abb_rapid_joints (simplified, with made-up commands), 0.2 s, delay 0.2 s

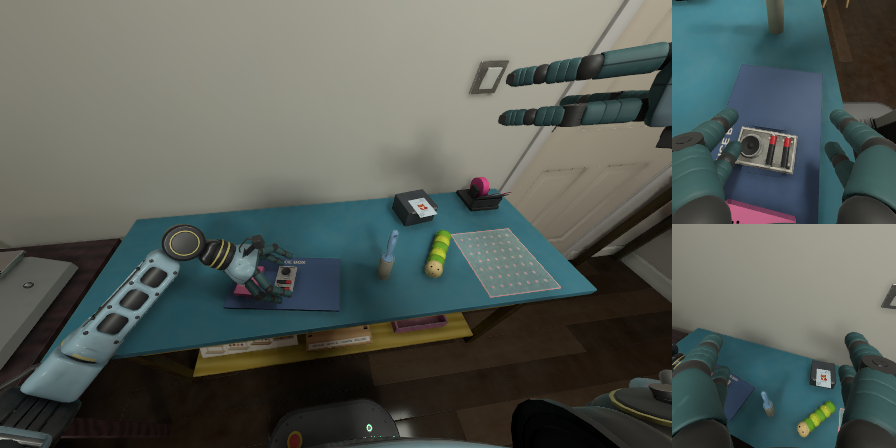R joints 25 69 42 136 -85 87 -65, 383 -291 477, 87 36 -33, 37 -93 -4, 112, tips 19 -66 131, 19 66 131, -19 66 131, -19 -66 131. L joints 25 41 -31 110 85 -78 39, 428 81 75, -2 -71 -70, -100 2 0, 86, tips 19 51 132, 19 -51 132, -19 -52 131, -19 51 131. Torso joints 544. Base. Camera 132 -11 558, 68 -9 -73, -13 -99 0
T_ROB_R: MoveAbsJ [25.2,68.6,42.0,135.8,-85.3,87.0,-64.6], v10, fine, tool0;
T_ROB_R: g_MoveTo 111.7;
T_ROB_R: Set_thumb [18.6,-65.9,131.2];
T_ROB_R: Set_index [18.6,65.7,131.2];
T_ROB_R: Set_middle [-18.6,65.7,131.2];
T_ROB_R: Set_ring [-18.6,-65.7,131.2];
T_ROB_L: MoveAbsJ [25.0,40.9,-30.8,110.3,85.0,-78.2,38.8], v10, fine, tool0;
T_ROB_L: g_MoveTo 86.3;
T_ROB_L: Set_thumb [18.6,51.2,131.6];
T_ROB_L: Set_index [18.6,-51.3,131.6];
T_ROB_L: Set_middle [-18.6,-52.0,131.4];
T_ROB_L: Set_ring [-18.6,51.2,131.4];
Set_torso [544.1];
Set_base [0.0,0.0,0.0];

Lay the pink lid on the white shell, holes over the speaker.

T_ROB_R: MoveAbsJ [25.2,68.7,41.9,135.7,-85.3,87.0,-64.6], v10, fine, tool0;
T_ROB_L: MoveAbsJ [9.4,48.9,-22.5,125.1,66.2,-61.5,69.3], v400, fine, tool0;
T_ROB_L: g_MoveTo 62.5;
T_ROB_L: Set_thumb [18.6,43.4,131.3];
T_ROB_L: Set_index [18.6,-40.1,131.1];
T_ROB_L: Set_middle [-18.6,-40.2,130.9];
T_ROB_L: Set_ring [-18.6,39.8,131.2];
